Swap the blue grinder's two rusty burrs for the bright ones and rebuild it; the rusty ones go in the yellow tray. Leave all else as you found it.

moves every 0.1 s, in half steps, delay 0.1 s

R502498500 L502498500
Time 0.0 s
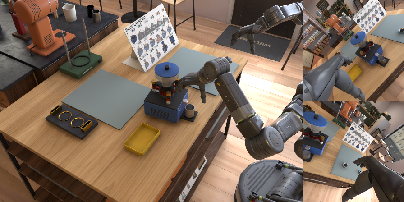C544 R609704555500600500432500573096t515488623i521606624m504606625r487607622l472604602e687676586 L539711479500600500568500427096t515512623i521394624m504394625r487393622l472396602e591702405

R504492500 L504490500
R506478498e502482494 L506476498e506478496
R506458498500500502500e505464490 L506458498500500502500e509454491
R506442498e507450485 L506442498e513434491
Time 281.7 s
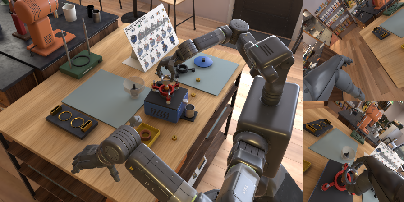C544 R515733537500600500423500564049t516515624i524579625m507579625r489543556l478542551e602688565 L456688371500600500589500454096t515512623i521394624m504394625r487393622l472396602e535672319

R504496502
Rt501530493
hold
hold
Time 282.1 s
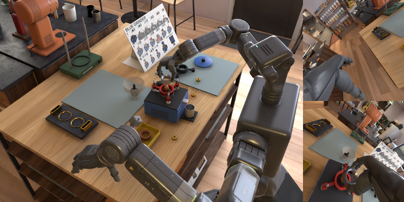C544 R516733537500600500423500564049t515515624i524579625m507579625r489543556l478542551e602688565 L456688371500600500589500454096t515512623i521394624m504394625r487393622l472396602e535672319

R502514502500500498500
R502528502500500496500
R502538502
R502536502
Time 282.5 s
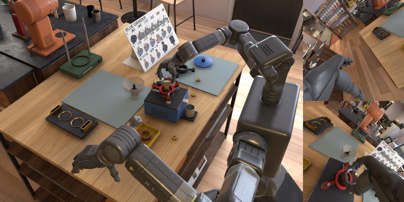C544 R516737537502600500423501564049t515515624i524579625m507579625r489543556l478542551e601689565 L456688371500600500589500454096t515512623i521394624m504394625r487393622l472396602e535672319

R502536502
R502534502
R502530502
R502524502
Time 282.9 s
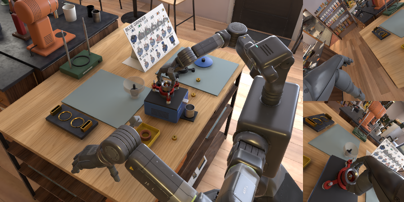C544 R516745538502600500423501564049t515515624i524579625m507579625r489543556l478542551e601693565 L456688371500600500589500454096t515512623i521394624m504394625r487393622l472396602e535672319

R502512500
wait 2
R502498502
hold
R502502502
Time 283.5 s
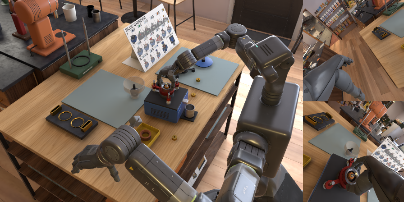C544 R516747537502600500423501564049t515515624i524579625m507579625r489543556l478542551e601695565 L456688371500600500589500454096t515512623i521394624m504394625r487393622l472396602e535672319

R502508502
R502512502
hold
R502502500
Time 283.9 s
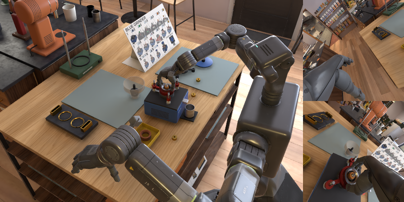C544 R516749538501600500423501564049t515515624i524579625m507579625r489543556l478542551e601695565 L456688371500600500589500454096t515512623i521394624m504394625r487393622l472396602e535672319

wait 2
R502504502500498500500t501515498i499492500m500492499
Rt499500500i501500500m500499500
Rt500499500i500501500m500501500
R500500500t500499500i500502500m500502500
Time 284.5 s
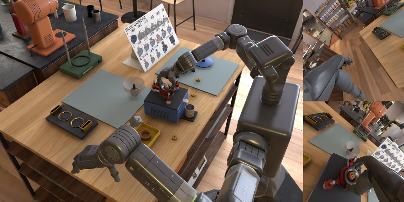C544 R516749538500600501423500563051t515513624i525579625m507580625r489543556l478542551e602696565 L456688371500600500589500454096t515512623i521394624m504394625r487393622l472396602e535672319

R502488500t500499500i500502500m500502500e498488498
R504472504498502498500t500498500i500503500m500503500e504480500
R519460513498508500500t500493500i499507500m500507500r500498503l501498502
R538464526500514500500t500495500i499505500m500505500r501497504l500499502
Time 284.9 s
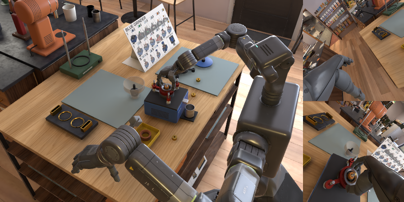C544 R516747538501600500423501564056t515511624i525582625m507583625r489543556l478542551e602694565 L456688371500600500589500454096t515512623i521394624m504394625r487393622l472396602e535672319

R561490540500518500500i499502500m500502500r500498506l500499504
R578520553500520500500l500499503
R588544558500520500500t500501500r500500503l501498504
R586552556500518500500r500500502l501499503
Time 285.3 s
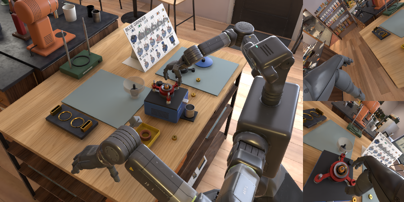C544 R528746546501600500432501573065t515506624i524587625m507587625r490540562l478540555e617696568 L456688371500600500589500454096t515512623i521394624m504394625r487393622l472396602e535672319

R582560553500520500500r500500502l501500504
R576568551500520500500r500500502l501500502e580522497
R567578546500520500500r500500502l500500502e564518494
R559584540500520500500
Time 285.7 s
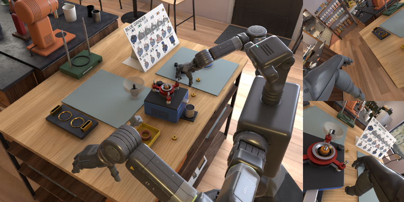C544 R544758556500600500442500582064t515507624i524587625m507587625r490540565l479539559e632700567 L457688371500600500589500454096t515512623i521394624m504394625r487393622l472396602e535672319

R550584533500518500500
R542576527500516500500
R529560520500512500500
R521542515500508500500
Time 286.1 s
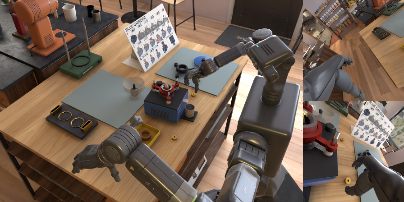C544 R553772562500600500451501587064t515507624i524587625m507587625r490540566l478539560e637703566 L457688371500600500589500454096t515512623i521394624m504394625r487393622l472396602e535672319

R511522509
R504508504502502500500
hold
hold
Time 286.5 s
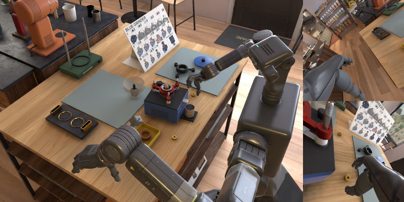C544 R556778564500600500455500589064t515507624i524587625m507587625r490540566l478539560e638705566 L457688371500600500589500454096t515512623i521394624m504394625r487393622l472396602e535672319

hold
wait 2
R496500500
hold
hold
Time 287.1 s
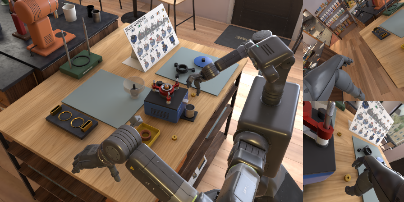C544 R555778564500600500455500589064t515507624i524587625m507587625r490540566l478539560e638705566 L457688371500600500589500454096t515512623i521394624m504394625r487393622l472396602e535672319

hold
R502520500t500502500i500497500m500497500
R506538502t500508500i500492500m500492500
R506542502t500511500i500488500m500488500
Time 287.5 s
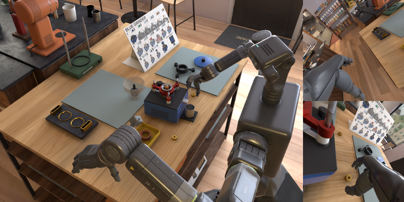C544 R556781563500600500455500589061t515508624i524585625m507585625r490540566l478539560e637705566 L457688371500600500589500454096t515512623i521394624m504394625r487393622l472396602e535672319

R502532502t500511500i500488500m500488500
R498518500t500502500i500499500m499499500
Rt501511498i500495499m499495499r500500498l501500498
Rt500502500i500498500m500497500r501500500l501500500
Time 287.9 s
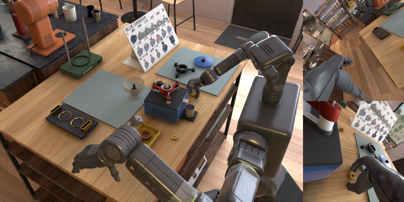C544 R556786564500600500455500589040t515520624i524574625m506575625r490540566l479539559e636707567 L457688371500600500589500454096t515512623i521394624m504394625r487393622l472396602e535672319

Ri500499500m500499500r500500501
Rt501509498i499494499m500495499r500500499l500500499
Rt502521495i499489498m500490497r500500497l500500497
Rt502521494i499489498m500489497r500500497
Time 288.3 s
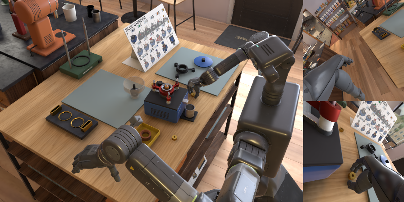C544 R556786564500600500455500589026t516528623i523569625m506569624r490540565l479539559e636707567 L457688371500600500589500454096t515512623i521394624m504394625r487393622l472396602e535672319

Rt501513496i500492498m500492498r500500497l501500497
Rt500508498i500494499m500494499r500500497
Rr500500497l501501498
Rt500509497i499494499m500493498r500500497l500500498
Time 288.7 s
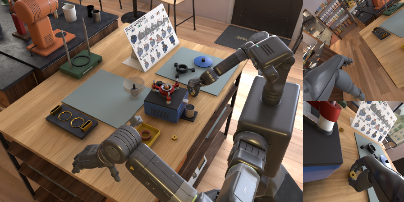C544 R556786564500600500455500589017t516533622i524564624m506566624r490540561l479539555e636707567 L457688371500600500589500454096t515512623i521394624m504394625r487393622l472396602e535672319

Rt500511497i499493499l500500498
Rm499493498r500501497l500500498
hold
Rt501513496m500492498l500501499
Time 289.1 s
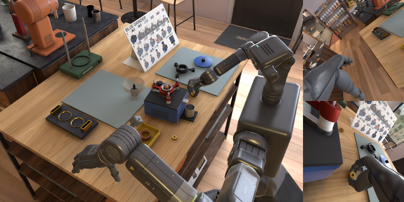C544 R556786564500600501455500589016t516533623i524563625m506565624r491540558l479540553e636707567 L457688371500600500589500454096t515512623i521394624m504394625r487393622l472396602e535672319

R500496502
R500488502i499493498r499501499l500501499
R498476500498490500500
R496462500500470500500
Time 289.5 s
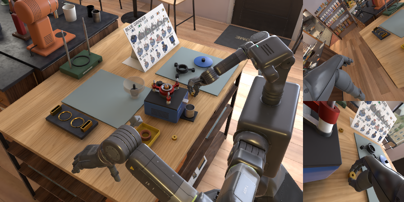C544 R556784564500600500453500588016t516533623i524563625m507565625r490541556l478541551e637706566 L456688371500600500589500454096t515512623i521394624m504394625r487393622l472396602e535672319

R486450501500448500500m499492497r500502499l500501499
R470440500500428500500
R456436501498418500500
R450436499498414500500
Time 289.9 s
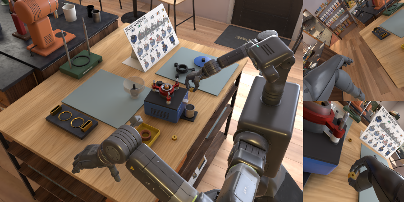C544 R552775563501600500425501566016t516533623i524563625m506564625r490543556l478542550e644704565 L457688371500600500589500454096t515512623i521394624m504394625r487393622l472396602e535672319

R446438500498414502500
R446438498500414502500e477480510
R445436494500414502500e461480511
R447434489500414502500
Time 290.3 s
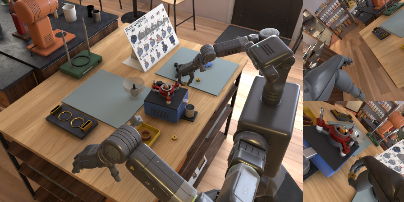C544 R540761563500600500400500506016t516533623i524563625m506564625r490543555l478542550e641700566 L457688371500600500589500454096t515512623i521394624m504394625r487393622l472396602e535672319

R449436483500412500500
R446432478500408500500
R448430471498404500500
R451434463498406500500
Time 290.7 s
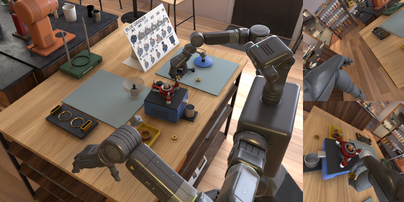C544 R531750560501600501411501454016t516533623i524563625m506564625r490543555l478542550e630698567 L457688371500600500589500454096t515512623i521394624m504394625r487393622l472396602e535672319

R453440457498406500500e385478494
R454450447500406500500
R458462439500408502500
R464478436500416500500
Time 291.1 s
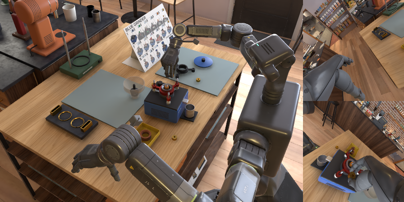C544 R522739550500600500456500410016t516533623i524563625m506564625r490543555l478542550e608695567 L456688371500600500589500454096t515512623i521394624m504394625r487393622l472396602e535672318

R468480440500424500500
R475486452500442500500e422492469
R484490467500458500500e446492476
R495494484500478500500e469492486
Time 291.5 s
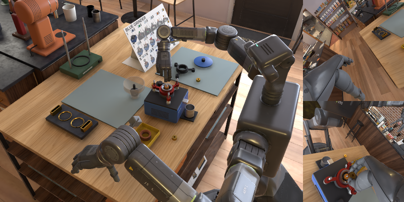C544 R516736539500600500502500400016t516533623i524563625m506564625r490543555l478542550e588694561 L456688371500600500589500454096t515512623i521394624m504394625r487393622l472396602e535672319

hold
hold
hold
hold
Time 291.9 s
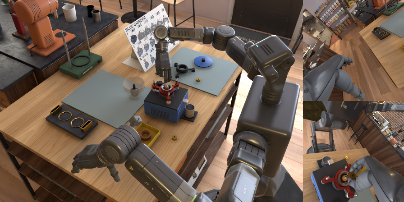C544 R515735538500600500509500400016t516533623i524563625m506564625r490543555l478542550e585693559 L456688371500600500589500454096t515512623i521394624m504394625r487393622l472396602e535672319

R500498500
R502500500
R504510500
R506524502
R504530502
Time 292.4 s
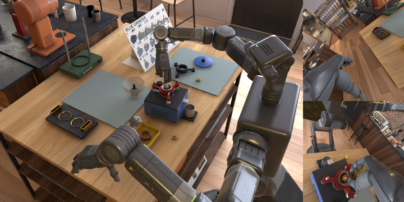C544 R515736538500600500509500400016t516533623i524563625m506564625r490543555l478542550e585693559 L456688371500600500589500454096t515512623i521394624m504394625r487393622l472396602e535672319

R502530502
R502526502
R504520502
R502510502
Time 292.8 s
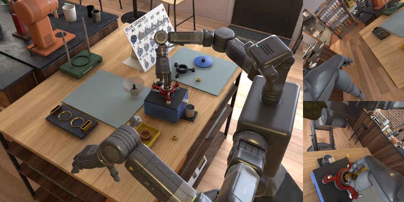C544 R515742538500600500509500400016t517533623i524563625m506564625r490543555l478542550e585696559 L456688371500600500589500454096t515512623i521394624m504394625r487393622l472396602e535672319

hold
hold
R502502500500544500500
R502502500502588500500e580492533
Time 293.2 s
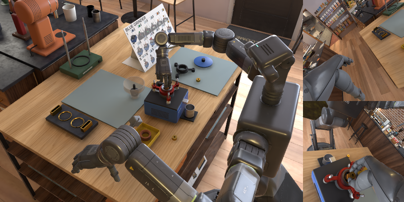C544 R516743538500600500509500400016t517532623i524563625m506564625r490543555l478542550e585697560 L456688371500600500589500454096t515512623i521394624m504394625r487393622l472396602e535672319

R502500500500614500500
R502500502500618502500
R502502502498610502500e587480518 Le500502500
R500500500500600502500
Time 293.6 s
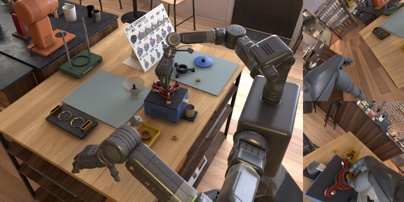C544 R516744538501600501445501416016t517532623i524563625m506564624r490543555l478542550e602695566 L457688371500600500589500454096t515512623i521394624m504394625r487393622l472396602e535672319

R500500500500592502500e548464503
R500500500500590502500
R500500502498586500500
R498502502498586500500
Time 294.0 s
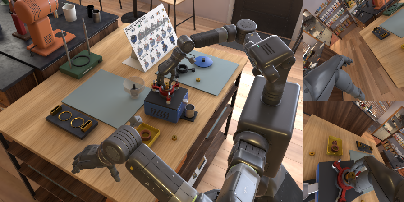C544 R516743538500600501406500467016t517532623i524563625m506564625r490543555l478542550e613689567 L457688371500600500589500454096t515512623i521394624m504394625r487393622l472396602e535672319

R498502502500586500500e484492497
R500502502500588500500
R500502502500598500500
R498502502500608500500
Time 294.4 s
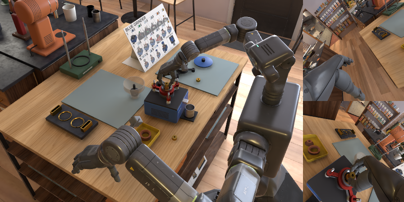C544 R516744537500600500405500531016t517532623i524562625m506564625r490543555l478542550e608686566 L456688371500600500589500454096t515512623i521394624m504394625r487393622l472396602e535672319

R500502502500614500500e404476470
R500502504500616498500
R500500504500618498500e393484455
R500502502500620498500e396486449
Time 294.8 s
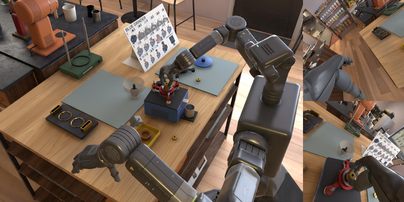C544 R516744537499600499453500588016t516532623i524562625m506564625r490543555l478542550e590682559 L456688371500600500589500454096t515512623i521394624m504394625r487393622l472396602e535672319

R502502502500620496500e404468438
R502502502500620496500e415450430
R504500502500620496500e425454429
R504500502500618498500e436472436
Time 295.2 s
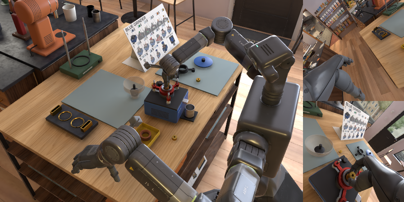C544 R515744537499600500531500595016t516532623i524562625m506564624r490543555l478542550e573675547 L456688371500600500589500454096t515512623i521394624m504394625r487393622l472396602e535672319

R504502502500618498500e444490446
R504500502500614498500e455502457
R504500500500578498500
R504500500498536500500
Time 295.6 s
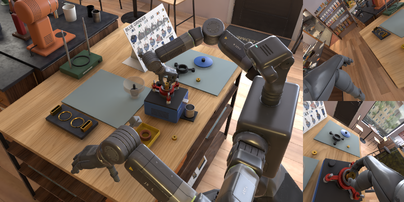C544 R515744538500600501589500546016t516532623i524562625m506564624r490543555l478542550e565674539 L456688371500600500589500454096t515512623i521394624m504394625r487393622l472396602e535672319

hold
R504500500498500500500
hold
hold
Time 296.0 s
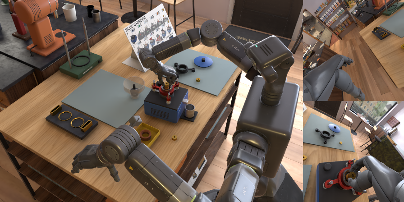C544 R515744538500600500592500538016t516532623i524562625m506563624r490543555l478542550e565674539 L456688371500600500589500454096t515512623i521394624m504394625r487393622l472396602e535672319

Rt500508498i499497499m500496499
R504500500498490500500t500501500i500499500m500499500
R504500500500454500500t500499500i500501500m500501500
R504500500500412500500t500499500i500502500m500502500e525468508
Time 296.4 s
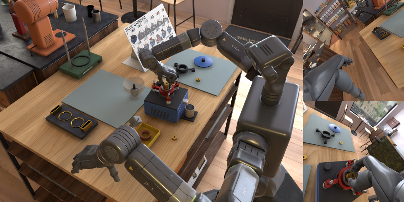C544 R515744538500600500590500543018t517530624i524563625m506564625r490543555l478542550e565673539 L456688371500600500589500454096t515512623i521394624m504394625r487393622l472396602e535672319

R504500498500388500500t499499500i500503500m500503500
R504498500500382500500t499498500
R504498500500382500500e560470534
R502498502498382500500i500501500
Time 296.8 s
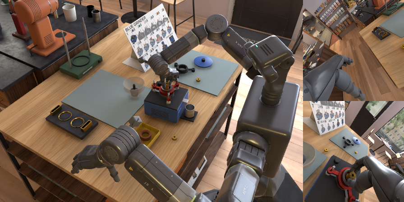C544 R515744537500600500538500593023t516528624i524566625m506567625r490543555l478542550e574667544 L456688371500600500589500454096t515512623i521394624m504394625r487393622l472396602e535672319

R502498500498382500500t499499500i500502500m500501500r500499502l500499501e582506559
R502498502500384500500t499499500l501497503
R502500502500386502500t499498500i500502500m500501500r500498506l501498505
R502500502500384502500m500501500r500499504l500499503e600524551
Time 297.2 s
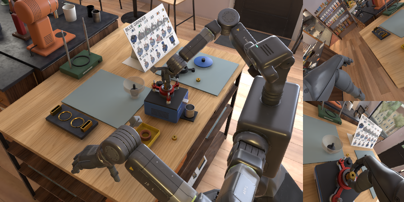C544 R516744537501600500469500595025t516527624i524567625m506567625r490542557l478540552e587668552 L456688371500600500589500454096t515512623i521394624m504394625r487393622l472396602e535672319

R502498500498384500500l500500505e602544551
R502498500498388500500r500500502
R500498504498400502500t500499501l501500504
R500498506498410502500r500500502
